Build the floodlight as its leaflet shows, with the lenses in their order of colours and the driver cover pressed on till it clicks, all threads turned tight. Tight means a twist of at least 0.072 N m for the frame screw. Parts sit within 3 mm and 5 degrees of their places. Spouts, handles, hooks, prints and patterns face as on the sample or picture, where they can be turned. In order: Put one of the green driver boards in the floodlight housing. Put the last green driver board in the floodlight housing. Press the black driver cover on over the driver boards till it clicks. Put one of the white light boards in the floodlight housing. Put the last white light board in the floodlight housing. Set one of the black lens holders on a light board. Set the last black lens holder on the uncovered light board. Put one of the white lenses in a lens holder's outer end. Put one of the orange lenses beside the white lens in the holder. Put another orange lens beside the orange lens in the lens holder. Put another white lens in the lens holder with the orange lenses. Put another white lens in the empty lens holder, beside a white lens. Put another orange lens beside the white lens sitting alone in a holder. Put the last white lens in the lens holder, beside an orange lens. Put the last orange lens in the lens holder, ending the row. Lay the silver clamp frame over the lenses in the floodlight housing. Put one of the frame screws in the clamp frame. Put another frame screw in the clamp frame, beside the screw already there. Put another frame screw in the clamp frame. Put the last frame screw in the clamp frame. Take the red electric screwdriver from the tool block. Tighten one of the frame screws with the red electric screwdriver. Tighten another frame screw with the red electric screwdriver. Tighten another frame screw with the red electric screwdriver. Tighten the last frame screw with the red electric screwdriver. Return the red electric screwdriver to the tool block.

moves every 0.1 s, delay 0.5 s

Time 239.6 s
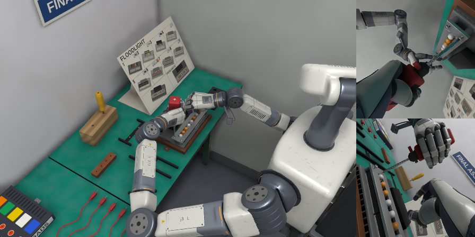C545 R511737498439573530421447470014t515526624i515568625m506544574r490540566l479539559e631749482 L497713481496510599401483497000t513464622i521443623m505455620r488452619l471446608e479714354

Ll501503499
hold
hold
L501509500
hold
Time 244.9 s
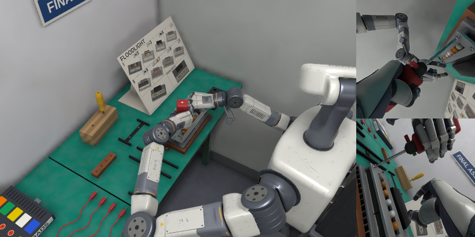C545 R511738498439573530421447470014t515526624i515568625m506544574r490540566l479539559e631749482 L505714477495511599402481497000t513462620i517444623m505455620r488452619l469446609e478713349

hold
hold
hold
hold
hold
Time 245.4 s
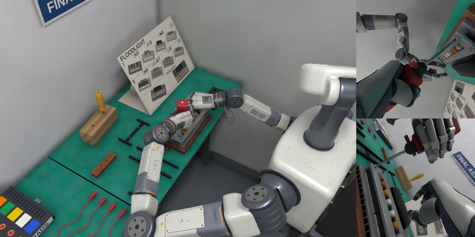C545 R511738498439573530421447470014t515526624i515568625m506544574r490540566l479539559e631749482 L504714477495511599402481497000t513462620i516444623m505455620r488452619l470444610e478712349

hold
hold
hold
L499512500
hold
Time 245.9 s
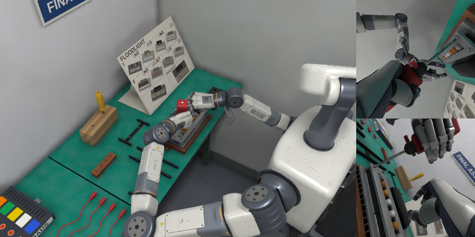C545 R511738498439573530421447470014t515526624i515568625m506544574r490540566l479539559e631749482 L504714477494512599402481497000t513462620i516444623m505455620r488452619l470444610e478712349

hold
hold
hold
hold
hold
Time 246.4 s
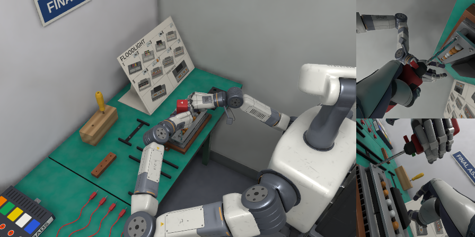C545 R511737498439573530421447470014t515526624i515568625m506544574r490540566l479539559e631749482 L504714477494511599402481497000t514462620i517444623m505455620r488452619l470444610e478713349

L500511499
hold
hold
L499511500
hold
